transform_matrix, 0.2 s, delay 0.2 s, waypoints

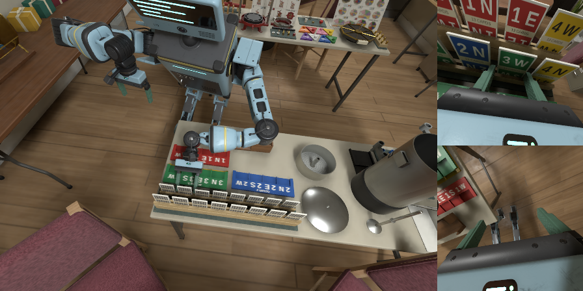R 409 -140 242, 0 0 -100, 0 -100 0, 110. L 654 169 45, 85 18 -50, 20 -98 -1, 61. Base. Camera 923 343 833, -55 -12 -83, -30 95 6
right matrix: 1.000 0.000 0.000 0.409 0.000 -1.000 0.000 -0.140 0.000 0.000 -1.000 0.242; gripper: 0.110
left matrix: 0.490 0.200 0.848 0.654 0.095 -0.980 0.176 0.169 0.866 -0.006 -0.499 0.045; gripper: 0.061
base: 0.000 0.000 0.000

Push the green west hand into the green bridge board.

left matrix: 0.490 0.190 0.851 0.654 0.091 -0.982 0.167 0.169 0.867 -0.004 -0.498 0.049; gripper: 0.048
